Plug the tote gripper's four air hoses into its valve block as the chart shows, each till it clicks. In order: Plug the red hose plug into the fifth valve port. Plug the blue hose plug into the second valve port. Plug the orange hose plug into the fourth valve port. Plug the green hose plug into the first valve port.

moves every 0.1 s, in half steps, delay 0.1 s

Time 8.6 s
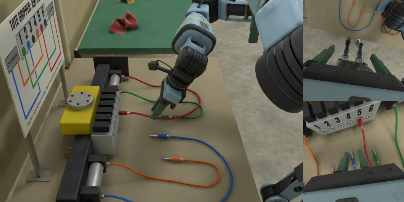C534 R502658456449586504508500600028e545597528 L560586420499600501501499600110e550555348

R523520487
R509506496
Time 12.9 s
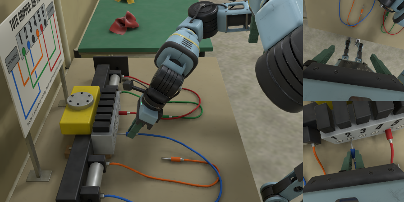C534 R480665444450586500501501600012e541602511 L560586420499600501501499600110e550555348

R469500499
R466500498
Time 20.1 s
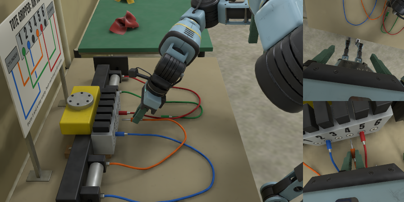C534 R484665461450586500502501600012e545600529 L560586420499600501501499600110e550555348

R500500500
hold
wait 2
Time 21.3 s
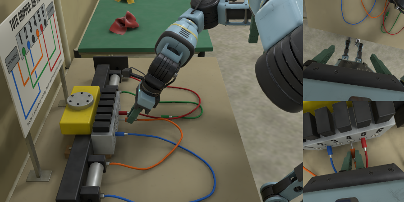C534 R478665462450587500501501600012e544600526 L560586420499600501501499600110e550555348

R465500501
R465500501
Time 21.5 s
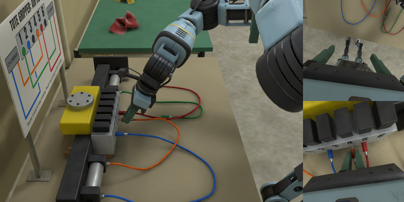C534 R476665462451587500501501600012e544600525 L560586420499600501501500600110e550555348

R465500501
R471500500
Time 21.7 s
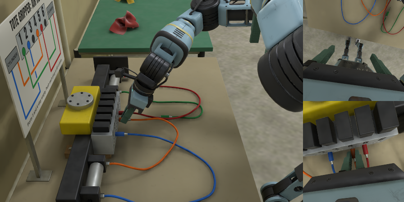C534 R473665462451587500501500600012e543600523 L560586420499600501501500600110e550555348

R480500500
hold
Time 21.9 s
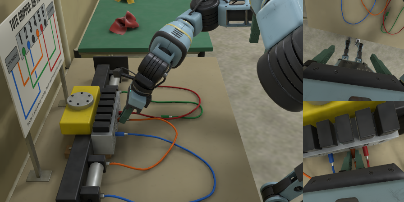C534 R473665462452588500501500600012e543600523 L561586421499600500501500600110e550555348

hold
R491500500
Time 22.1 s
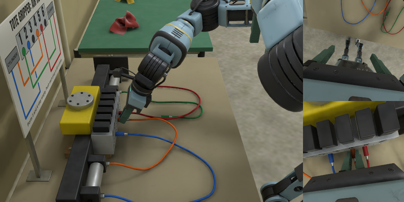C534 R473665462452588500501500600012e543600523 L560586421499600501501500600110e550555348

R502500499
R504500500
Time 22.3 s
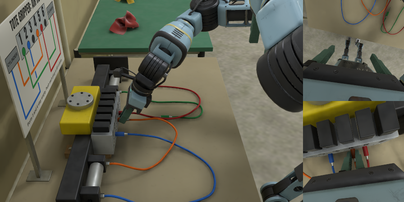C534 R473665462450587500501500600012e543600524 L560586420499600501501499600110e550555348

hold
hold
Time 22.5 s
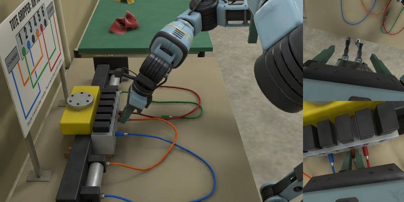C534 R473665462450586500501501600012e544600524 L560586420499600501501499600110e550555348

hold
R504500498500500500516
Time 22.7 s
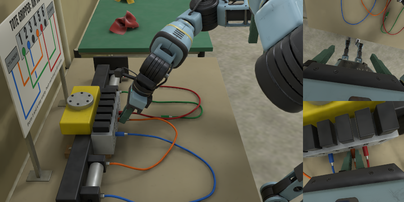C534 R473665462449586500501501600012e544600524 L560586420499600501501499600110e550555348

hold
hold
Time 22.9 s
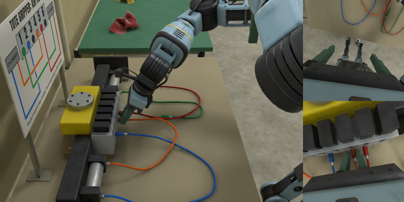C534 R473665461449586500501501600028e544600524 L560586420499600501501499600110e550555348

hold
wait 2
R509474500
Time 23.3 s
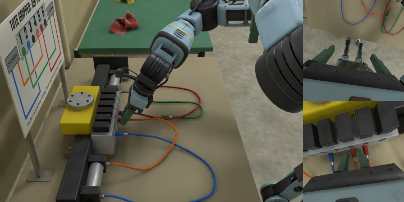C534 R474665462449586500501501600028e544600524 L560586420499600501501499600110e550555348

R521450503
R545452517
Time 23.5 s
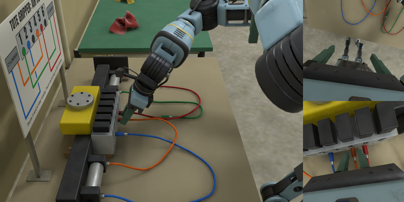C534 R474663462450586500501501600028e544599525 L560586420499600501501499600110e550555348

R570470534e521472561
R584486543500498500500
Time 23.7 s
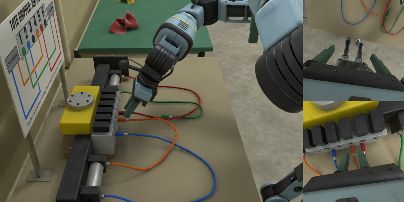C534 R479657463449586500501501600028e545596529 L560586420499600501501499600110e550555348

R589500545
R589510545
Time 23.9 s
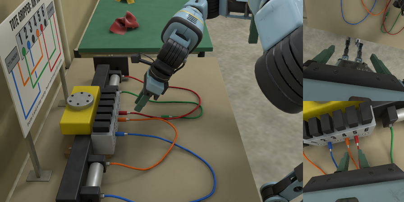C534 R488656468449586499500501600028e548593537 L560586420499600501501499600110e550556348

R584520543501498497500
R567526535
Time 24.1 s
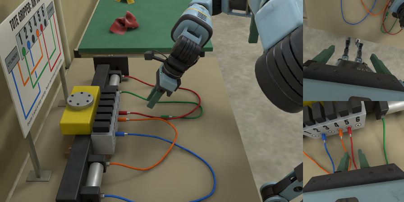C534 R500657474449586499500501600028e554594547 L560586420499600501501499600110e550556348

R548528524
R526520512500500500500
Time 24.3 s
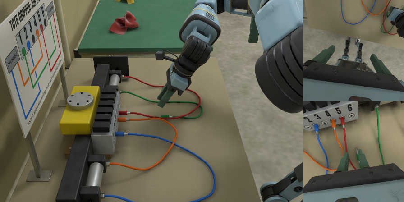C534 R507660477450586499499501600028e557596551 L560586420499600501501499600110e550556348

R509510505
hold
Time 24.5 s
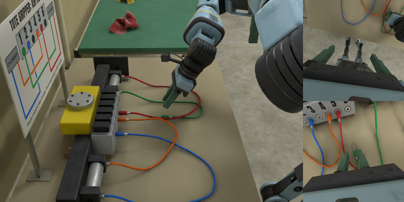C534 R509662478449586499499501600028e558596551 L560586420499600501501499600110e550556348

hold
hold
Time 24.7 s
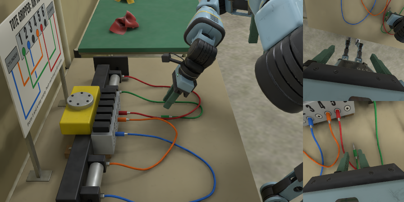C534 R509662478449586499499501600028e558596551 L560586420499600501501499600110e550556348

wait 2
R498534501500502500500
R498564501
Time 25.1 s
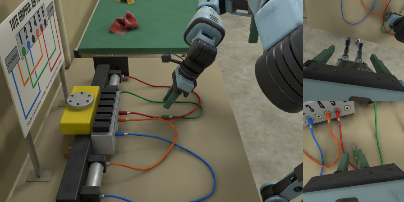C534 R509662478449586499499501600028e557598551 L560586420499600501501499600110e550555348

R500566500
R498548501e498522490
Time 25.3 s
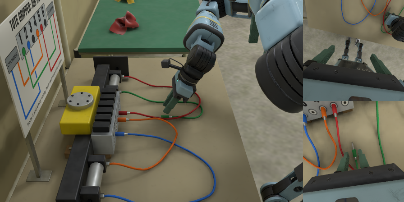C534 R509669478450586499500501600028e557600550 L560586420499600501501499600110e550556348

R500528500e497508493
R500512500
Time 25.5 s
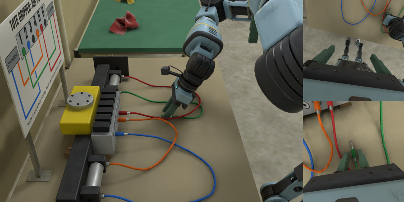C534 R508675478450586499500501600028e557603549 L560586420499600501501499600110e550555348

hold
R500500500
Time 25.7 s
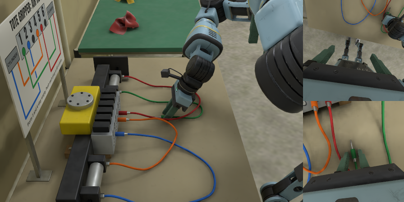C534 R508676478449586499500501600028e557603549 L560586420499600501501499600110e550555348

R500500500500500500472
hold
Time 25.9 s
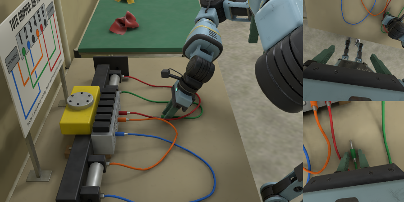C534 R508676478449586499500501600028e557603549 L560586420499600501501499600110e550555348

hold
hold
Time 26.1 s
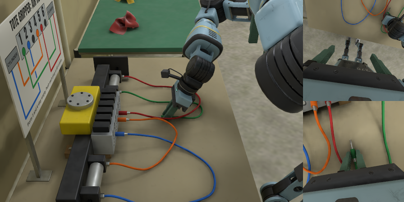C534 R508676478449586499500501600013e557603549 L560586420499600501501499600110e550555348

hold
hold
R500472500
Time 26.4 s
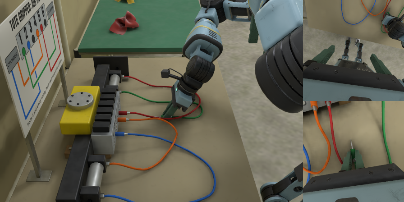C534 R508676478449586499500501600012e557603549 L560586420499600501501499600110e550555348

R498442496
R494422487
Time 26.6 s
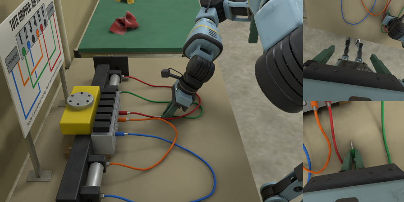C534 R508672478449586499500501600012e557600550 L560586420499600501501499600110e550555348

R487422471
R472448444
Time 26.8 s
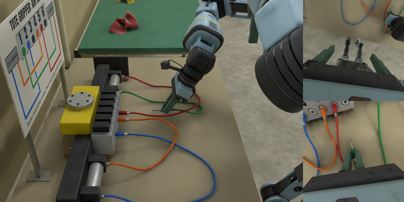C534 R508663476449586499500501600012e555596548 L560586420499600501501499600110e550555348

R460478422
R456496408500502500500
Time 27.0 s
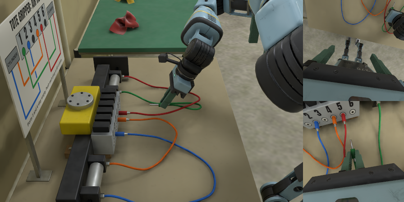C534 R504659469450586499500501600012e550595541 L560586421499600500501500600110e550555348

R456500408
R457500410
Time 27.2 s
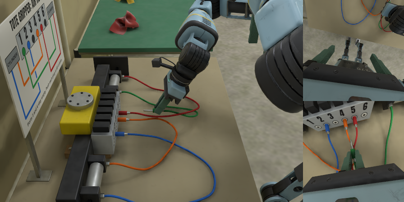C534 R499659459450587500501500600012e545596530 L560586420499600500501500600110e550555348

R457502410
R455508411
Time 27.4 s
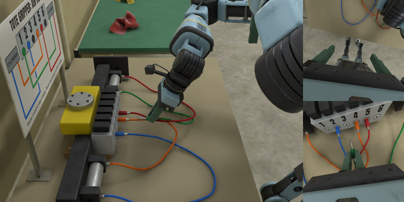C534 R494659449450587500501500600012e542597520 L560586420499600500501500600110e550555348

R454514418
R458526447
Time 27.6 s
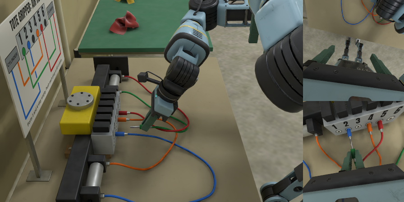C534 R489660440450587500501500600012e540599510 L560586420499600500501500600110e550555348

R467534476
R480526496
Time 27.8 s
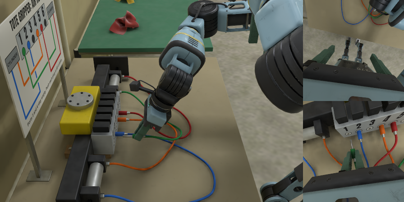C534 R485663435450587500501500600012e540601505 L560586420499600501501499600110e550555348

R492510502
hold
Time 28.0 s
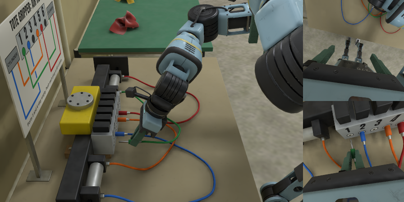C534 R483665434450586500501501600012e540602505 L560586420499600500501500600110e550555348

R500502500500502500500
R500500500
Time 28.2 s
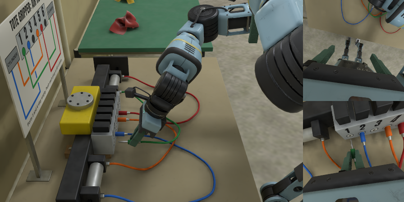C534 R483665435449586500501501600012e540602505 L560586420499600501501499600110e550555348

hold
hold
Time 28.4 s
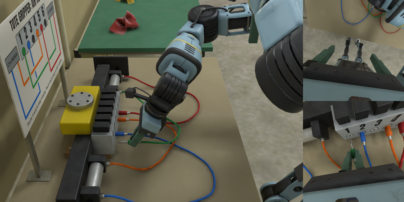C534 R483665434449586500501501600012e540602505 L560586420499600501501499600110e550555348

hold
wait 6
R491500500
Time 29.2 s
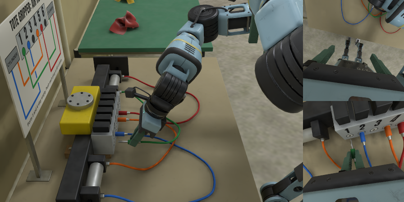C534 R483665435449586500501501600012e540602505 L560586420499600501501499600110e550555348

R482500499
R479500498
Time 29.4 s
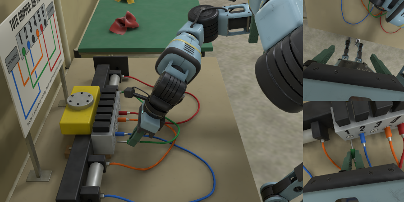C534 R481665435450586500501501600012e540602504 L560586420499600501501499600110e550555348

R478500499
R471500500
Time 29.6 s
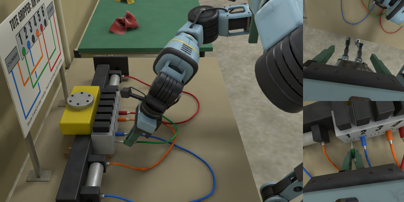C534 R479665435450586500501501600012e540602503 L560586420499600501501499600110e550555348

R467500500
R465500501
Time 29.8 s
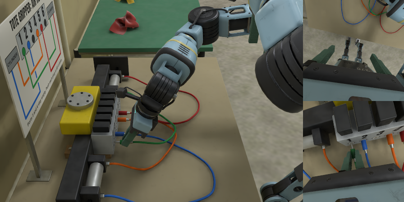C534 R476665435450587500502501600012e540603501 L560586420499600501501500600110e550555348

R465500501
R463500501
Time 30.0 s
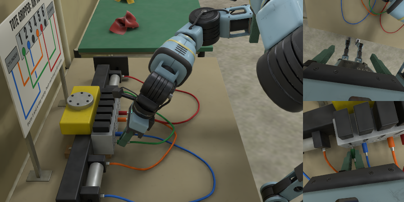C534 R474665435451587500502501600012e540603500 L560586421499600500501500600110e550555348

R471502500
hold
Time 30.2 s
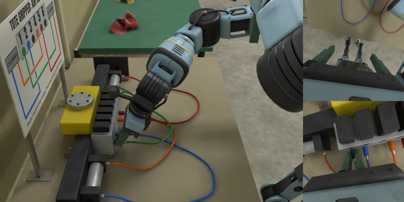C534 R473665435451587500502500600012e540603498 L560586421499600500501500600110e550555348

hold
hold
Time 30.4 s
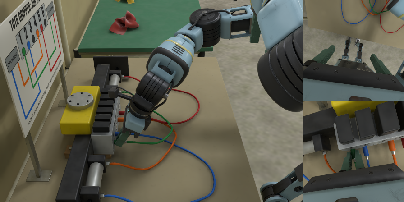C534 R473665435452587501502500600012e540603498 L561586421499600500501500600110e550555348

R491500500
R503500501
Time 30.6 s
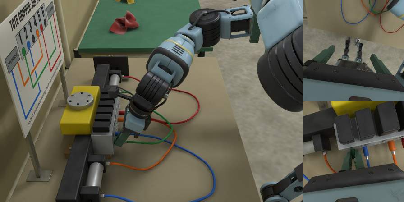C534 R473665435451587500502500600012e540603499 L560586420499600501501499600110e550555348

R504500500
hold
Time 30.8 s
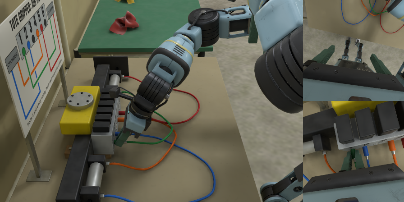C534 R473665435450586500502501600012e540603500 L559586420499600501501499600110e550555348

hold
R504500498500500500516
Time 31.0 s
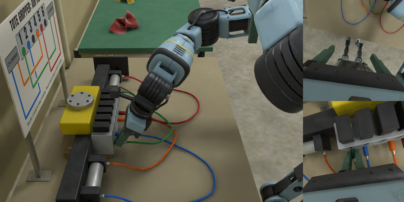C534 R473665435449586500501501600012e540603500 L560586420499600501501499600110e550555348

hold
hold
